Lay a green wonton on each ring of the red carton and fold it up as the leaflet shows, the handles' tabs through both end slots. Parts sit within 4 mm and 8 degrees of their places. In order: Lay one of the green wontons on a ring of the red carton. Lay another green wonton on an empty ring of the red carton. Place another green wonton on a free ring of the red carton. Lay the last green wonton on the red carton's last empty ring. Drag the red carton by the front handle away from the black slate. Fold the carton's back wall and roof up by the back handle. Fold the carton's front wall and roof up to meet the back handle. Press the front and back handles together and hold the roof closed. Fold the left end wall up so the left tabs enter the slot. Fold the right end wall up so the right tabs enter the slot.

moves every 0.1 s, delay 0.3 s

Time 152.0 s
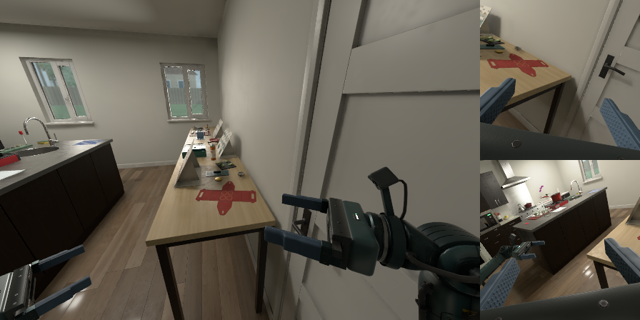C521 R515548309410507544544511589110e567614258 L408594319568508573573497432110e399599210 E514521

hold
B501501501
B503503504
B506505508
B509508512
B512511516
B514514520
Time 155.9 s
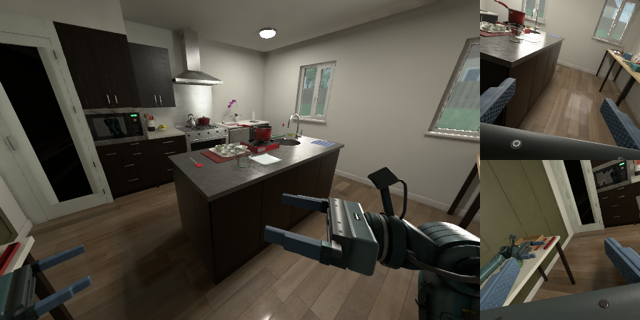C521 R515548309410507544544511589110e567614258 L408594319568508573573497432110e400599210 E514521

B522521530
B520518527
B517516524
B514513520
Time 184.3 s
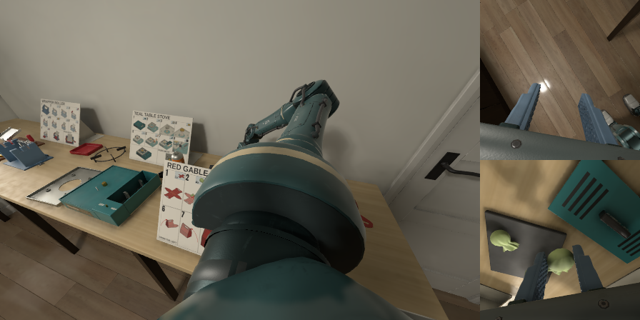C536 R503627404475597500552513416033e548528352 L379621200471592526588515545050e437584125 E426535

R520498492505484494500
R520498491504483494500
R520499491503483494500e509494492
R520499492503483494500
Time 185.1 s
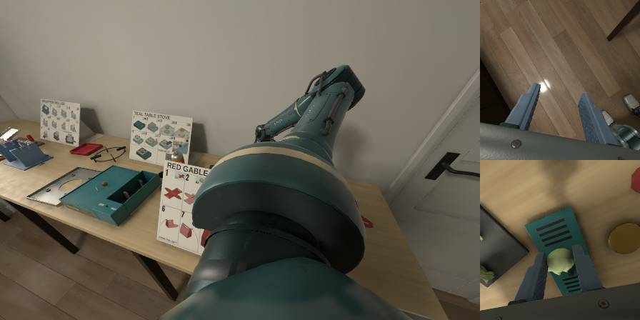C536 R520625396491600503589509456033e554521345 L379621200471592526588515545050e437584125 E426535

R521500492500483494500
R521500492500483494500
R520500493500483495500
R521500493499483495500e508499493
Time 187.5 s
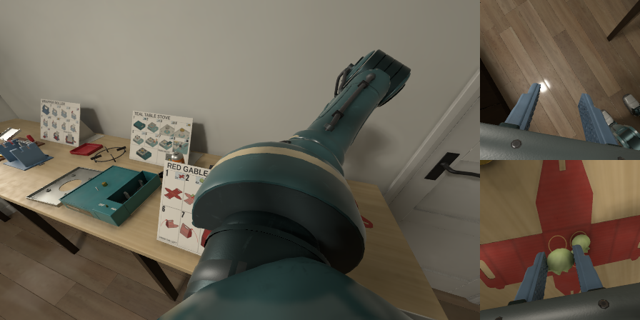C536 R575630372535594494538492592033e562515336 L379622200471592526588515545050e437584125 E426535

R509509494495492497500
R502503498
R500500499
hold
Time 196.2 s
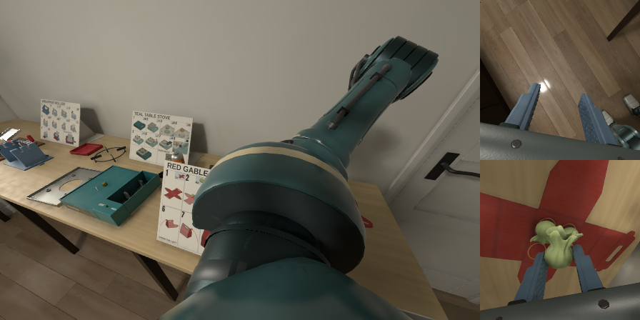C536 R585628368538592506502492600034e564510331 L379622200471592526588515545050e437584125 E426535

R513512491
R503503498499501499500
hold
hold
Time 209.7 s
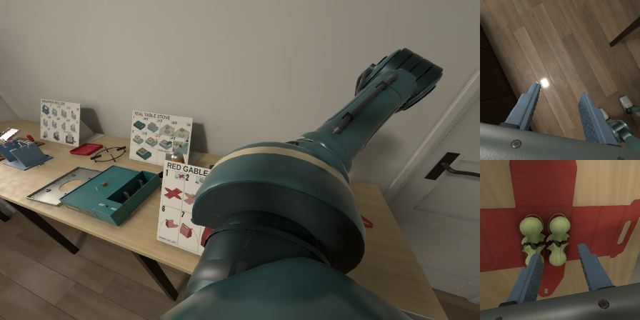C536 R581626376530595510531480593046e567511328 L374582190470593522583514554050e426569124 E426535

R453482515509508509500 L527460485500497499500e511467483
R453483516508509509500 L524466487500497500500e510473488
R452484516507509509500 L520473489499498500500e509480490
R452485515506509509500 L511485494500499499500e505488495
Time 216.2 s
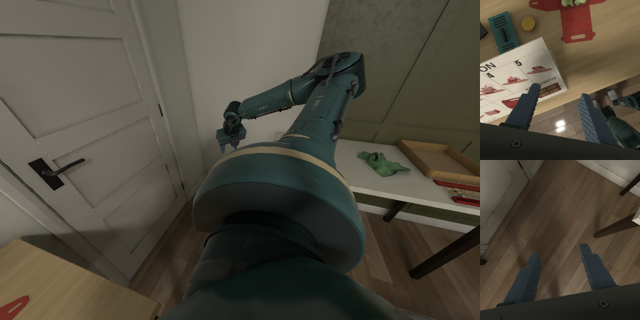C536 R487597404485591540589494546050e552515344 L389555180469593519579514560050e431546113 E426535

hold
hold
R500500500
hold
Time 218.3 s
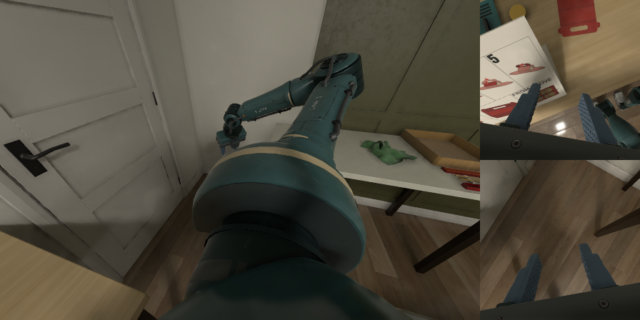C536 R487598404486591540589494546050e552516345 L389557180469593519579514560050e433547113 E426535

hold
hold
hold
E505501
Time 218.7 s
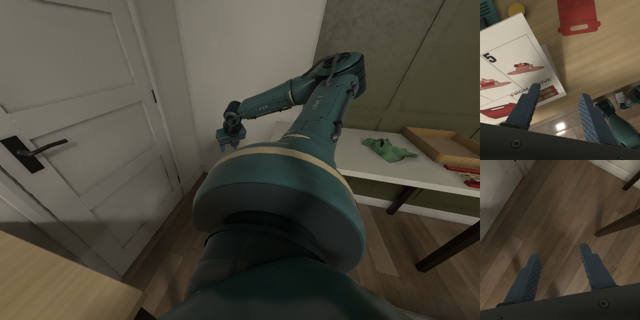C536 R487597404486591540589494546050e553515344 L389556180469593519579514560050e432547113 E426535

E523505
E551510
E583516
E613521
E635525
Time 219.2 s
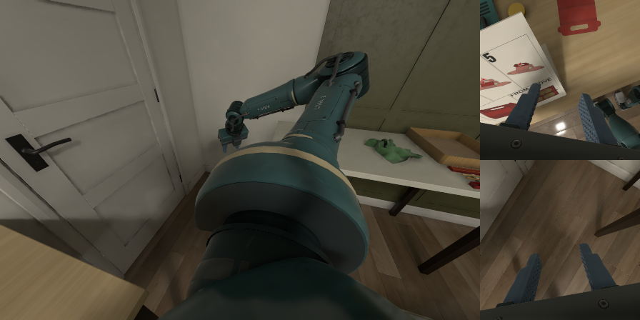C536 R496597404488591540591494541050e559515341 L387555186470593521582514556050e426546117 E429536

E649528
E653529
E648528
E632525
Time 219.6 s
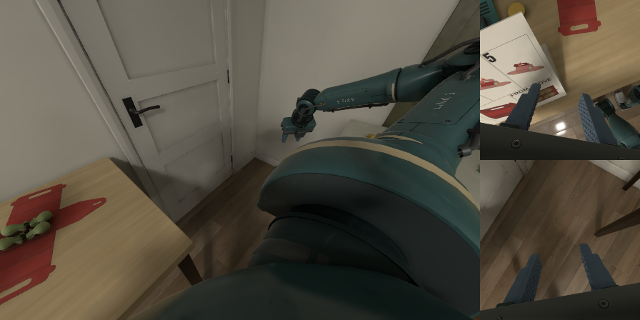C541 R580595386508591541600494493050e605513301 L380554245484593532598514511050e382544166 E457541

E608520
E576514
hold
hold
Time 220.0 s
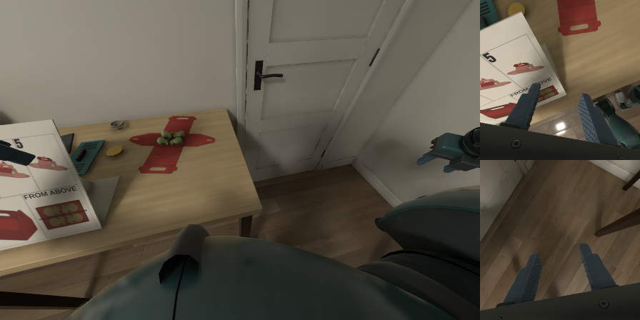C548 R656592310531591529577494436050e626511226 L412551314506593536586514450050e367542249 E493548

hold
hold
hold
hold
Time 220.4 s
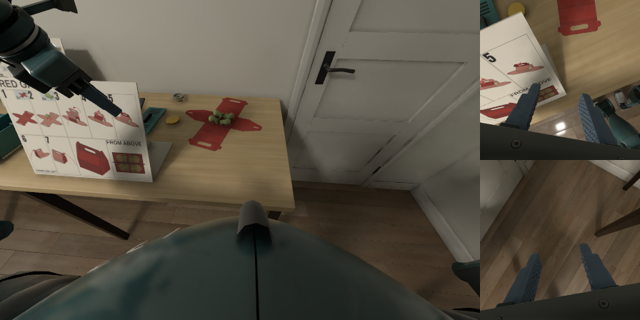C550 R669592278536591522562494422050e623510202 L430551330513593534574514434050e373541275 E504550

hold
R487500513498495500497
R473501526497489500496
R464501534496486500500
R461501536496485500497
R459502537496484501500
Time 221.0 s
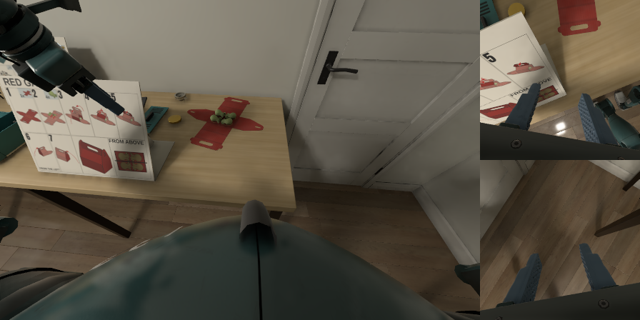C550 R665592281535591522566492425046e624511204 L430550330513593534574514434050e373541276 E505550

R459502537497485500497
R458502536498485500500
R457501535498485500497
R456501534499486500500
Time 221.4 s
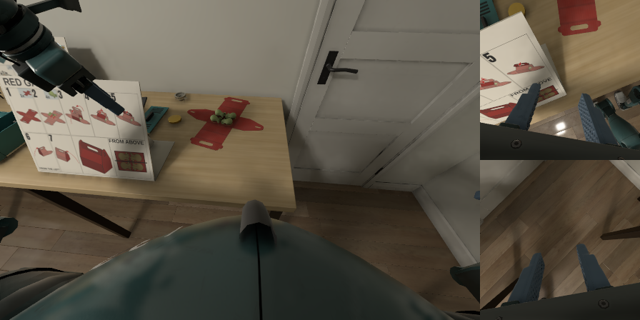C550 R648592297530592524582489443040e630518213 L430551330513593534574514434050e373541275 E505550

R456502534500487500497
R456502533500487500500
R455502532501487500497
R454502530501487500500
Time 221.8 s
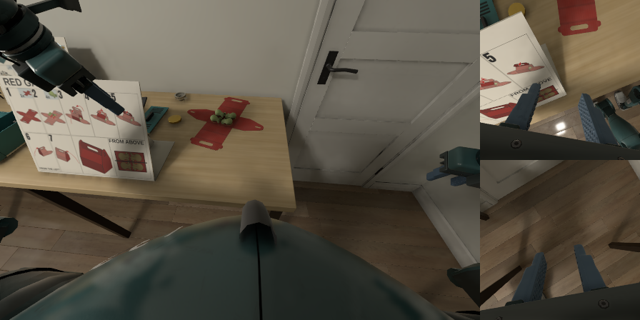C550 R629593312524593528592487462034e634533226 L430551330513593534574514434050e373541275 E505550

R452502528501487500497e493533538
R451502526501487501500
R450502523501487501497
R449503519501487500500
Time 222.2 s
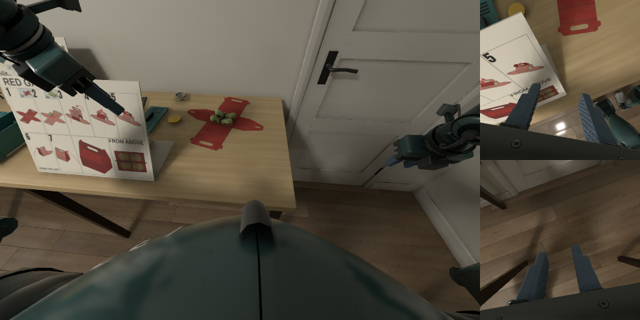C550 R608593326518593533597487482028e633550243 L430551330513593534574514434050e373541276 E505550

R447503516501486500497
R446503513500486501500
R445503510500487501500
R445503509500487501500
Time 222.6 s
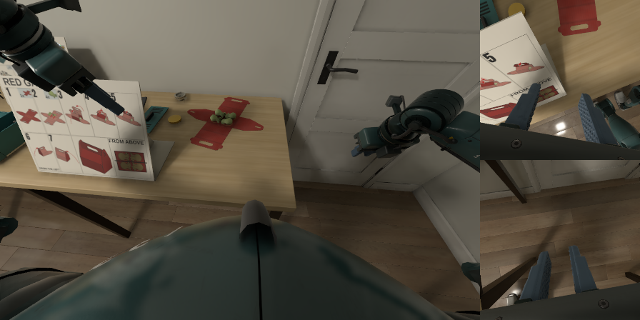C550 R586594335511592537599488502022e626560259 L430551330513593534574514434050e373541276 E505550

R445504508500486501500
R446504508500486501500
R445504507499486501500
R445504507499485501500
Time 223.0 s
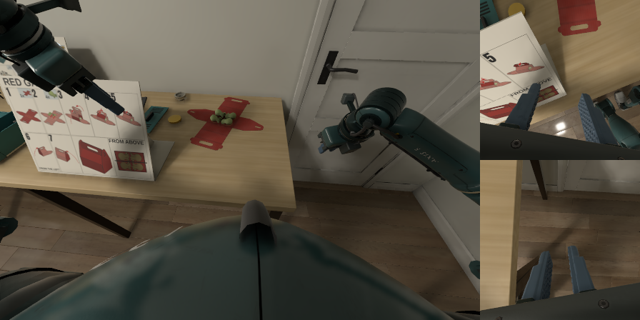C550 R562595340502592538597489522022e615567274 L430551330513593534574514434050e373541276 E505550

R445505506499484501500
R445505506499484501500
R445505507499483501500
R446505509499483502500
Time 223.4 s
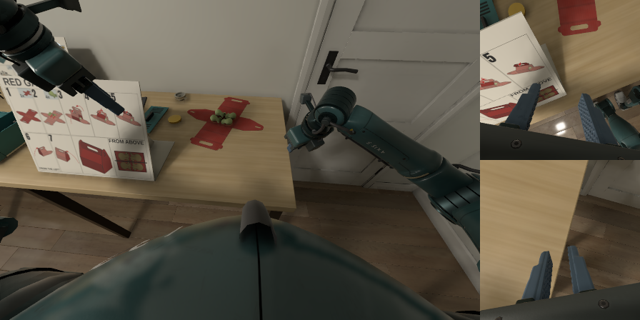C550 R537597343493593537589490544022e601570287 L430551330513593534574514434050e373541276 E505550

R446506511499484502500
R447506513499484502500
R447506514499484503500
R448505517499484503500
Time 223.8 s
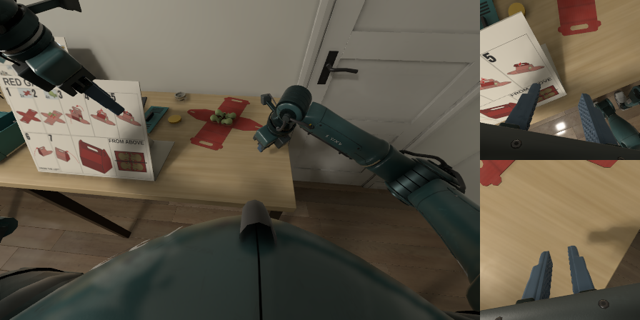C550 R513599347482593531576493565022e584571296 L430551330513593534574514434050e373541276 E505550

R449506519500484503500
R449505520500484504500
R450505519499485504500
R457505518500487503500
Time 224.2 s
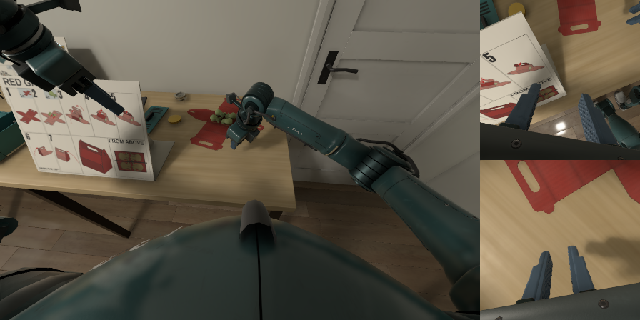C550 R490602353472593524558496582022e566568303 L430551330513593534574514434050e373541276 E505550

R466504515500490503500
R482502509500494502500
R495500503
hold
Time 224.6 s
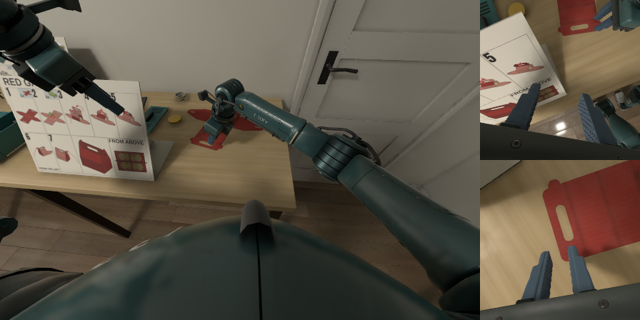C550 R469604361464592516538499592022e545562305 L430551330513593534574514434050e373541276 E505550

hold
R497510502 L500500500
R493519503500500501500
R493521503
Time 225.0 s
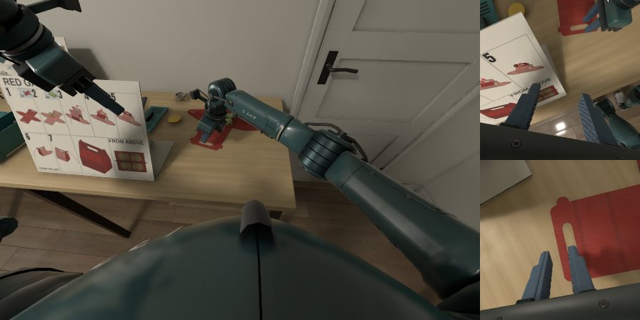C550 R466604362462591514535500594022e543561305 L430550330513593534574514434050e373541276 E505550

R494519503
R497516502
R499511500
R500506500
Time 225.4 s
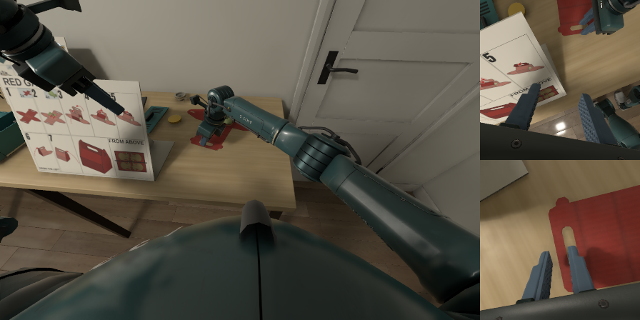C550 R464612363461591514535500594022e538563303 L431551330513593534574514434050e373541276 E505550

R500505500500500500496
hold
hold
R501505501500500499496
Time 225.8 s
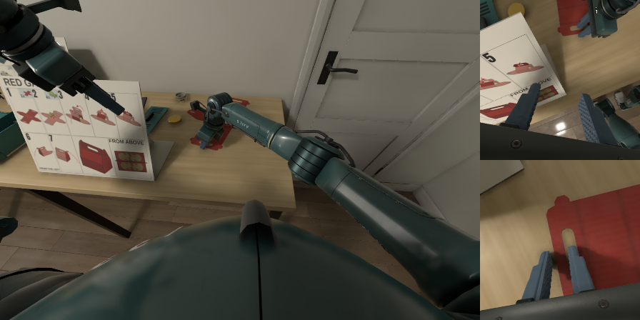C550 R463615364461591515535500594022e538564303 L431550330513593534574514434050e373541276 E505550

hold
R501505501500500500496
hold
R501505501500500499496
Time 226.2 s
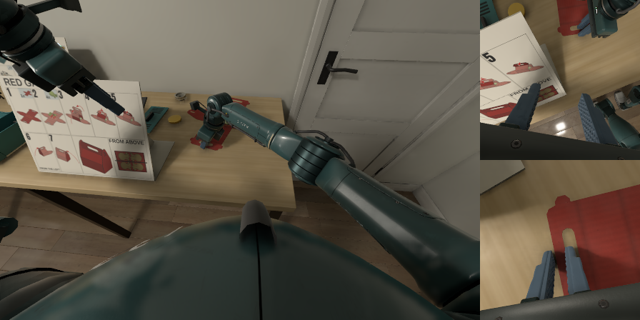C550 R463614364461591515535500594015e538564303 L431550330513593534574514434050e373541276 E505550

hold
hold
R501504501
R502502500
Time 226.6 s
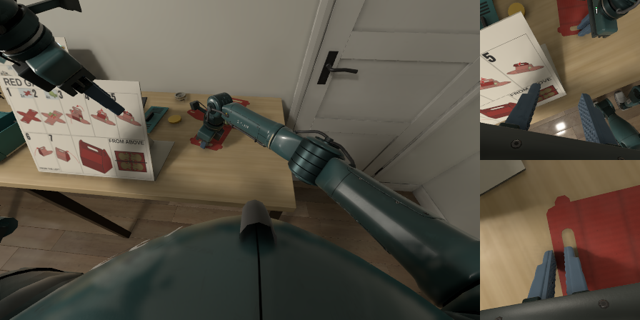C550 R462614364461591514535500594013e537564303 L430550330513593534574514434050e373541276 E505550

R503500497
R506499492
R511499484499499500500
R516500476499498500500e533519497
R518500473500497500500
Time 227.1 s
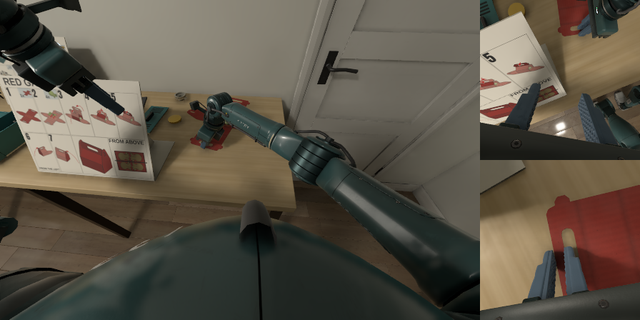C550 R463614362462591515535500594013e541565303 L431551330513593534574514434050e373541276 E505550

R517500473
R517500472499498500500
R517501472499497500500
R516501473499497500500
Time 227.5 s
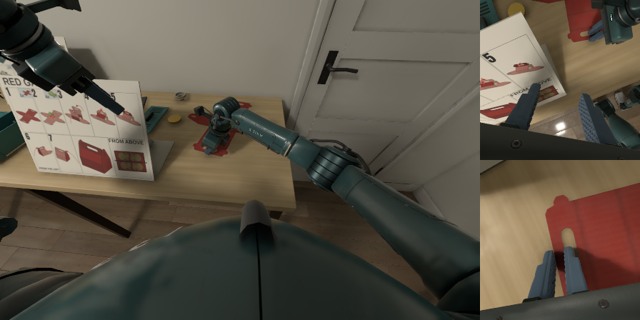C550 R470614352461591514532499595013e555572301 L431550330513593534574514434050e373541276 E505550

R515500473500497500500
R514500472500497500500
R514500471499497500500
R514501471499497500500
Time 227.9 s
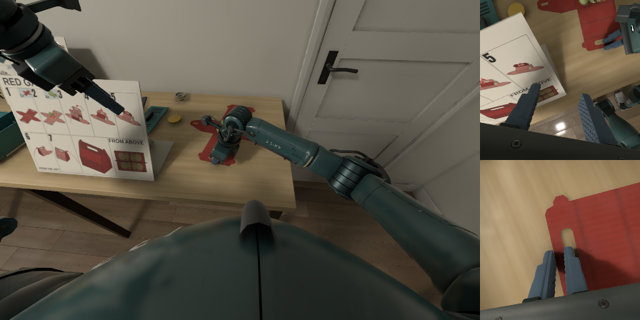C550 R477614340460591512528500596013e567577298 L431550330513593534574514434050e373541276 E505550

R513501471500497500500 L502502500500501500509
R513501471500497499500 L514509502499505500500
R513500471499497499500 L527517505498510500518
R513500472499497500500 L537524507498514500500
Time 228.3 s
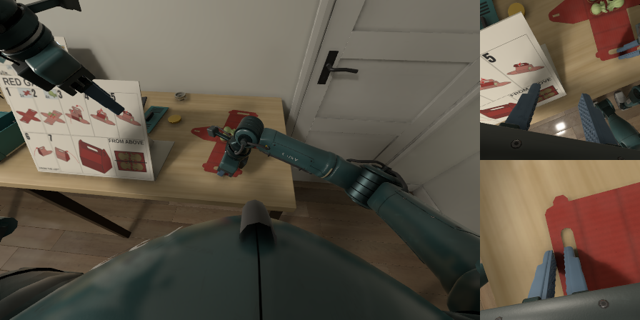C550 R484614328460591510524500597013e576580294 L431550330513593534574514434051e373541276 E505550

R512501471499497500500 L542527507498516500515
R512501470500497500500e515507487 L543528505497517499500
R513501470500497500500e515507487 L543529505497517499510
R513500471499497500500 L542530503498516499500
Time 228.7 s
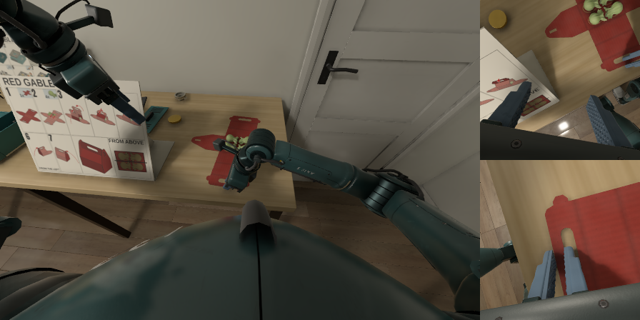C550 R490614315460591508520500598013e584581290 L443559332518594528562511422077e379547285 E505550

R513500471499497500500 L542530502498516498504
R513500471500497500500 L540531500498516497500
R513501471500497500500 L540532498499516496500
R513501471500497500500 L539533496499516496500
